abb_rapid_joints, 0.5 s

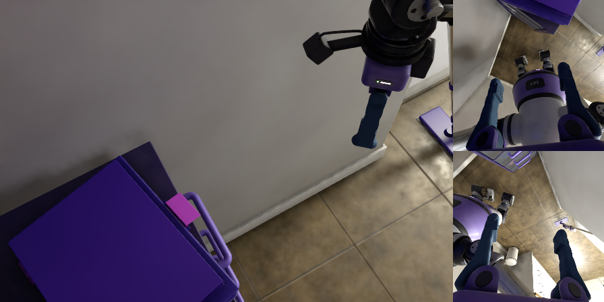R joints 10 122 28 103 -46 114 -151, 293 -409 1265, 0 0 -100, 0 -100 0, 100. L joints 122 6 -76 80 -59 110 -96, 376 -16 1238, 0 0 -100, 0 -100 0, 100. Torso joints 210. Camera 337 -34 1798, 20 -43 -88, -96 -28 -8
T_ROB_R: MoveAbsJ [9.9,121.9,28.4,103.5,-45.9,114.3,-151.0], vmax, fine, tool0;
T_ROB_R: g_MoveTo 100.0;
T_ROB_L: MoveAbsJ [122.3,6.3,-76.1,80.4,-59.3,110.2,-96.3], vmax, fine, tool0;
T_ROB_L: g_MoveTo 100.0;
Set_torso [209.8];

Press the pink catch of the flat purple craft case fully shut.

T_ROB_R: MoveAbsJ [4.3,123.4,30.2,102.5,-46.1,108.9,-153.3], vmax, fine, tool0;
T_ROB_R: g_MoveTo 53.0;
T_ROB_L: MoveAbsJ [122.2,6.3,-76.1,80.3,-59.3,110.2,-96.3], vmax, fine, tool0;
